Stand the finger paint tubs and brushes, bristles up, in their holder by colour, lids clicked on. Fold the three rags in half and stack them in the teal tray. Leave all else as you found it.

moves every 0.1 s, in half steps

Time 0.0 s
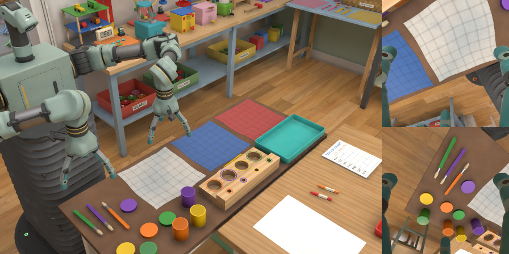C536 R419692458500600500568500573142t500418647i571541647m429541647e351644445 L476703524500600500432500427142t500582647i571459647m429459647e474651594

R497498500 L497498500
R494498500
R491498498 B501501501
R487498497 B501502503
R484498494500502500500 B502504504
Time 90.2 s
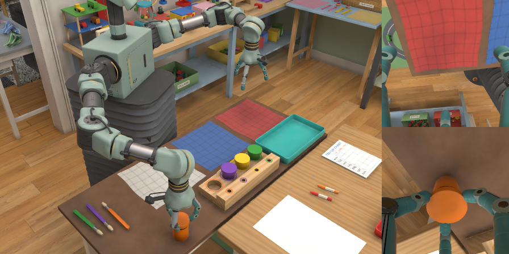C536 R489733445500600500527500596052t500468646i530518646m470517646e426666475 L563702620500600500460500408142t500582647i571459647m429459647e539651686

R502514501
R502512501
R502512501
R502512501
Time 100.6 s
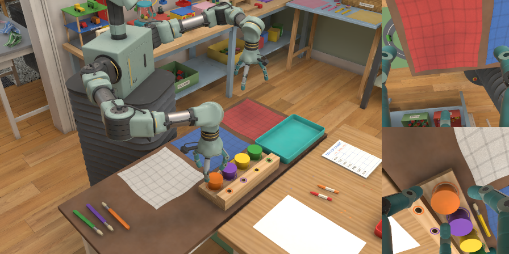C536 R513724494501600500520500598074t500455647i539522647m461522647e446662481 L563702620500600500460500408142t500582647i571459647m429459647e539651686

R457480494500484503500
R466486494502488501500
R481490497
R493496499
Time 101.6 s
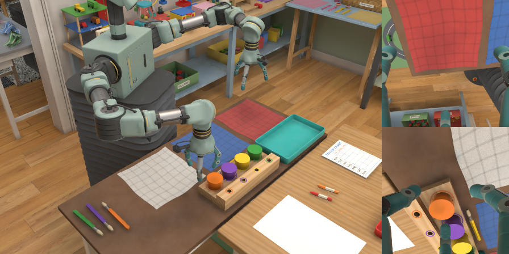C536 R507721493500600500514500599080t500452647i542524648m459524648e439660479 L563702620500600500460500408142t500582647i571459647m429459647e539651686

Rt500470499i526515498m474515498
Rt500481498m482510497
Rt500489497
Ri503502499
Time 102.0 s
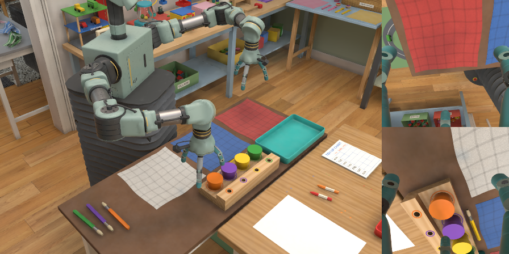C536 R507721493500600500514500599142t500420648i570540647m430540647e440660479 L563702620500600500460500408142t500582647i571459647m429459647e539651686

hold
R500500500500498500500t500506500i497498500m503498500
R493500496500492500500t500514500i490494500m510494500
R482502493500484500500i490494500
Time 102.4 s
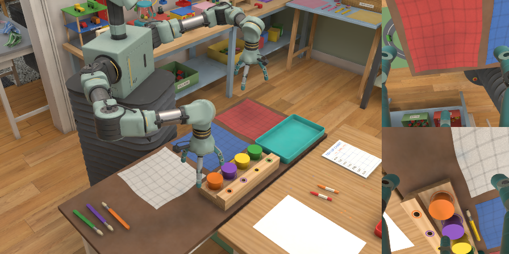C536 R507721493500600500513500599142t500421647i568539647m432539647e439660479 L563702620500600500460500408142t500582647i571459647m429459647e539651686

R471502488500476500500t500509499i491495499m509495499
R461502484500468500500t500506500i491495500m509495500
R450500481499460502500t500505500i490495500m510495500
R445500478499454502500t500505500i490494500m510494500
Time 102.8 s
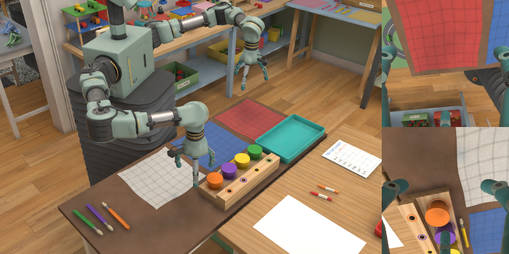C536 R501721490500600500499500600113t500434647i555532647m444532647e432660477 L563702620500600500460500408142t500582647i571459647m429459647e539651686

R440502477499452502500t500506500i490494500m510494500
R442502476500452500500t500507500i490494500m510494500
R442502476500452500500t500508500i490494499m510494500
R442502476502452501500t500508500i490494495m510494496
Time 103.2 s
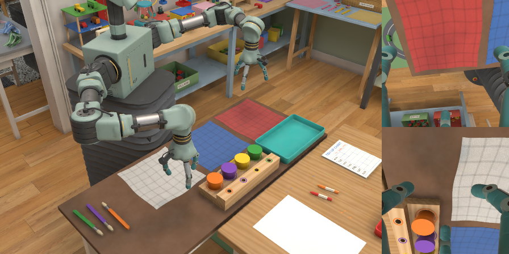C536 R490721485500600500467500594086t500443647i542524647m458524647e422660474 L563702620500600500460500408142t500582647i571459647m429459647e539651686

R439502476502452501500t500509500i490494491m510494491
R440502477502454501500t500509500i488493487m511494487
R440502477500454500500t500511496i490494491m510494490
R442502476499452502500t500512491i490495494m510495494
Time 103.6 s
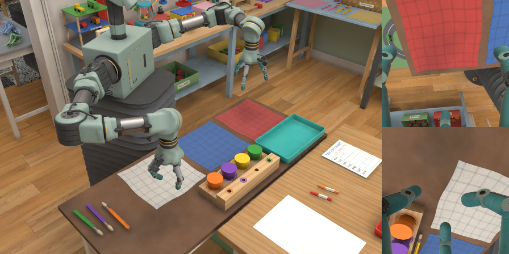C536 R479722481500600500442500582057t500455646i527516634m472516635e411661473 L563702620500600500460500408142t500582647i571459647m429459647e539651686

R442500476499452502500t500512489i493496499m508495498
R440502477499452502500t500512490i495497499m505497499
R440502477500452500500t500509494m503498500
R440502477500452500500t500507497
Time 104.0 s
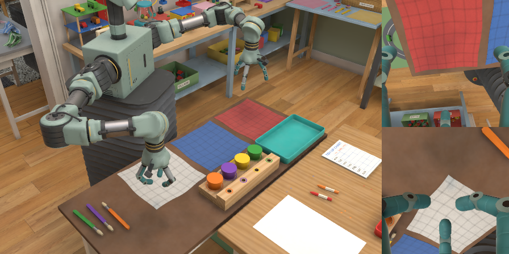C536 R468722477500600500422500562035t500471633i521512633m479512633e400662474 L563702620500600500460500408142t500582647i571459647m429459647e539651686

R442502476500452500500t500505499
R440504477499452502500t500500501m501500499
R440504477499452502500t500498501i493496497m507496496
R441506480502452501500t500503500i499500500m501500500
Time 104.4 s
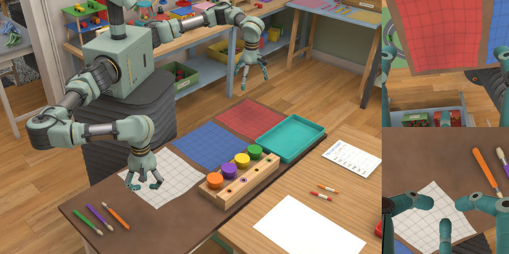C536 R458723473500600500407500537031t500473633i519511632m481511632e389665475 L563702620500600500460500408142t500582647i571459647m429459647e539651686

R441506480502452501500i501501501m499501501
R442508481502452501500
R441508480499452502500
R441508480499452502500m499500500
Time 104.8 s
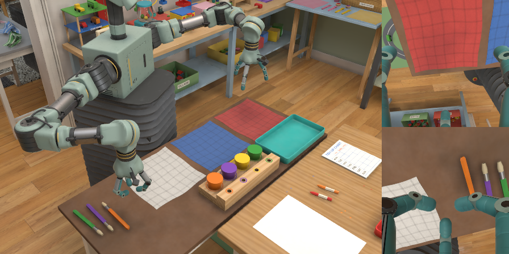C536 R447724469500600500400500510029t500477633i520512633m481512633e379669478 L563702620500600500460500408142t500582647i571459647m429459647e539651686

R441508480500452500500
R441508480500452500500e445530526
R441508480500452500500
R441508480499452502500
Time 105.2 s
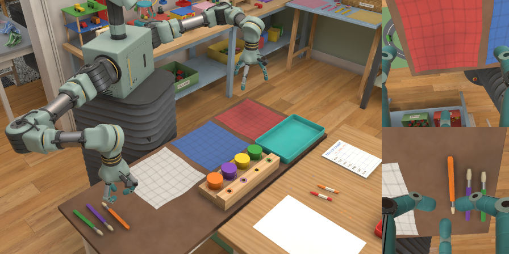C536 R436726465500600500402500481030t500477633i520512633m480511632e369674482 L563702620500600500460500408142t500582647i571459647m429459647e539651686

R441508480499452502500
R441506480499452502500
R441506480500452500500
R442506481500452500500
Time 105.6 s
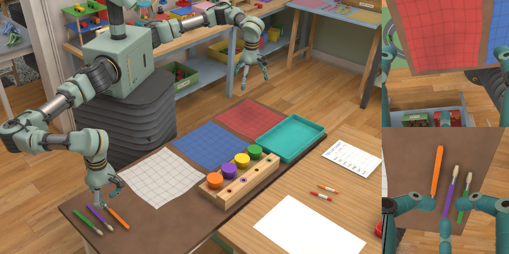C536 R426727462500600500411500454030t500477633i520512633m480511632e361676487 L563702620500600500460500408142t500582647i571459647m429459647e539651686

R446506482500454500500e461512527
R451506484500458503500
R458506487500466503500
R465504488499470502500
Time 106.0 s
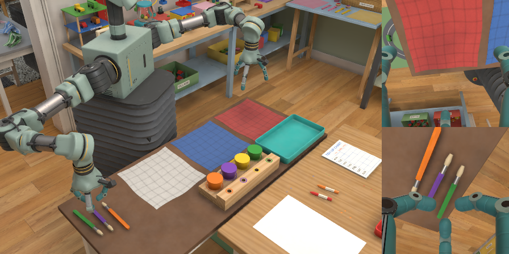C536 R416728459500600500426500433030t500477633i520512633m480511632e355677491 L563702620500600500460500408142t500582647i571459647m429459647e539651686

R474502490500478500500
R481502494500482500500
hold
R497500500
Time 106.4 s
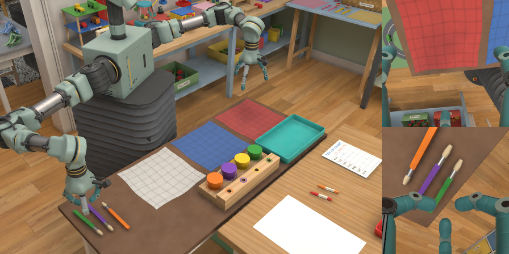C536 R412729457500600500433500425030t500477633i520512633m480511632e353677493 L563702620500600500460500408142t500582647i571459647m429459647e539651686

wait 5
R504498501
hold
hold
R502498501t500497502i502501502m498501502
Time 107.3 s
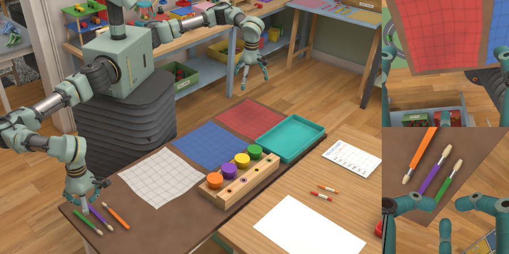C536 R412729457500600500434500425030t500477633i520512633m480511633e353677492 L563702620500600500460500408142t500582647i571459647m429459647e539651686

Rt500485510i513507510m487508510
Rt500469515i531518516m469518516
Rt500450512i544525512m456525512
Rt500458504i538522503m462522503
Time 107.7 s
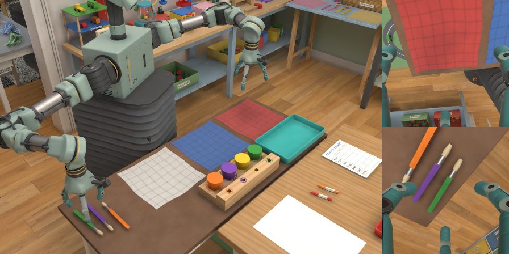C536 R412729457500600500434500425113t500436650i556532650m444532649e353677493 L563702620500600500460500408142t500582647i571459647m429459647e539651686

Rt500473498m477513498
Rt500489497
hold
hold
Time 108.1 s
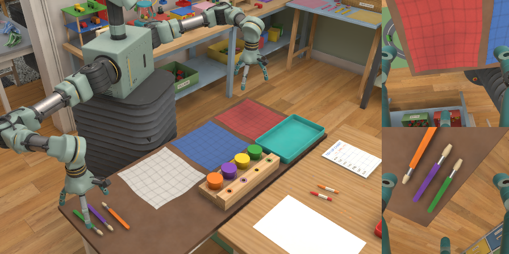C536 R412729457500600500434500425142t500418646i570541647m429541647e353677493 L563702620500600500460500408142t500582647i571459647m429459647e539651686

R503502503t500512500i493496500m507496500
R502508501t500514500i489494500m510494500
R502512501t500512500i490494500m510495500
R501512498t500507500i491495500m509495500
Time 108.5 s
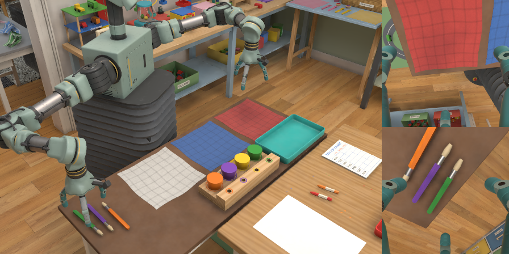C536 R412730457500600500434500425122t500432647i559534647m440535647e353677493 L563702620500600500460500408142t500582647i571459647m429459647e539651686

R503512500t500505500i490494500m509495500
R502512501t500505500i490494500m509495500
R502512501t500505500i490494500m509495500
R500512500t500506500i490494500m509495500
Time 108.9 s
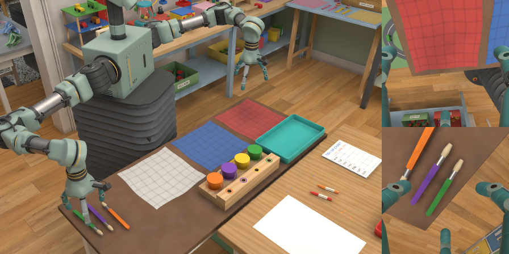C536 R412732457500600500434500425100t500439647i548527647m450529647e353677493 L563702620500600500460500408142t500582647i571459647m429459647e539651686

R500512500t500507500i490494500m509494500
R500512500t500508500i490494500m509494500e496512505
R500512500t500508500i490494500m510494500
R502512501t500508500i489494500m510494500
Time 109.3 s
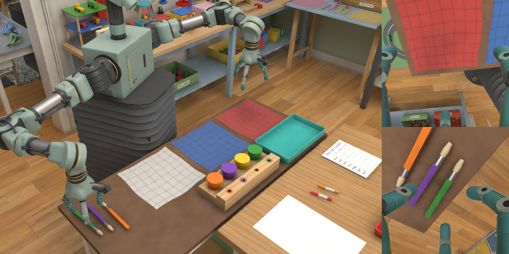C536 R411735457500600500434500425076t500448647i536521647m461522647e352679493 L563702620500600500460500408142t500582647i571459647m429459647e539651686

R500512500t500508500i489494500m511494500
R502512501t500511500i489494500m511494500
R500512500t500512500i490494500m511494500
R503512500t500512500i495497500m507496500
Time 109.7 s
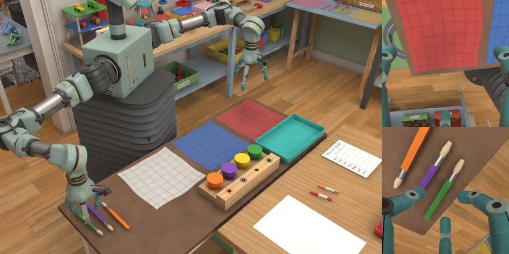C536 R411737457500600500434500425051t500459647i525514647m472516647e352679493 L563702620500600500460500408142t500582647i571459647m429459647e539651686

R501512498t500513500i496498500m506497500
R502512501t500512500
R500512500t500507498i489494496m512493496
R500512500t500503500i500500499m501499500
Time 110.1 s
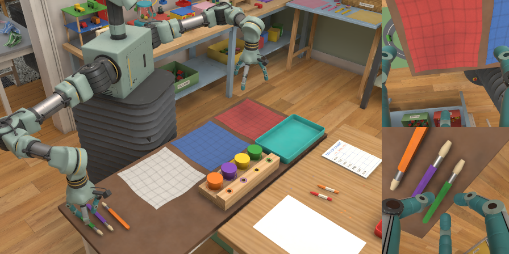C536 R411739456500600500434500425032t500474647i519511646m480512647e352679493 L563702620500600500460500408142t500582647i571459647m429459647e539651686

R500512500t500502500i502501500m499500500
R502512501
R502512501
R502510501m499501500
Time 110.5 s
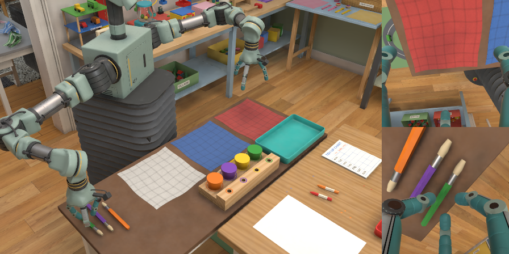C536 R411741456500600500434500425032t500476647i521512646m479512647e352680493 L563702620500600500460500408142t500582647i571459647m429459647e539651686

hold
R502504501
hold
hold
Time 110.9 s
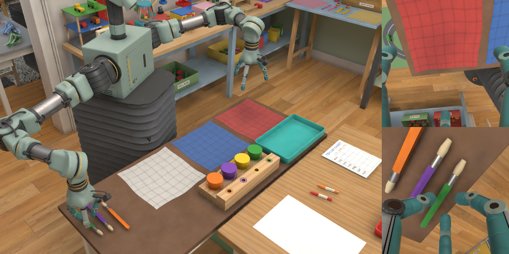C536 R411742456500600500434500425033t500476647i521512646m479512647e352680494 L563702620500600500460500408142t500582647i571459647m429459647e539651686

R503498500
hold
R503504500
R502510501
R502516501e502514501
R502518501e502514501
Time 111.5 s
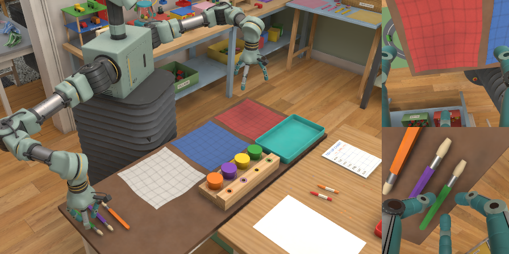C536 R411744456500600500434500425033t500476647i521512646m479512647e352680493 L563702620500600500460500408142t500582647i571459647m429459647e539651686

R503518500
R503518500
R504516501
R503516503
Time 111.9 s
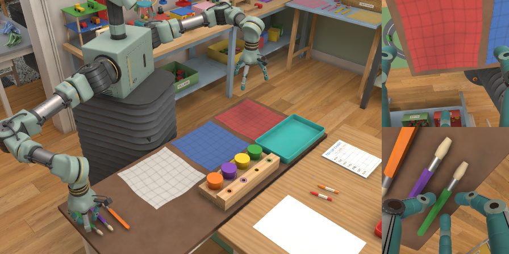C536 R411747456500600500434500425033t500476647i521512646m479512647e353682493 L563702620500600500460500408142t500582647i571459647m429459647e539651686

R502516501
R502514501
R503510500
hold
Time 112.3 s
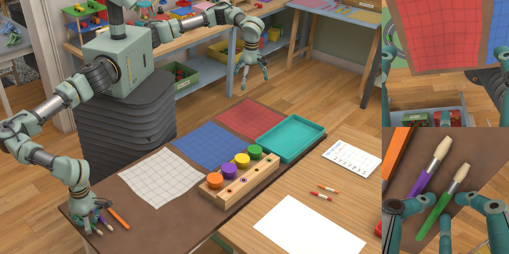C536 R411750456500600500434500425033t500476647i521512646m479512646e353682493 L563702620500600500460500408142t500582647i571459647m429459647e539651686

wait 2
Rt500505500i496498500m504498500
hold
Rt500505500i496498500
Rt500505500i496498500m505497500
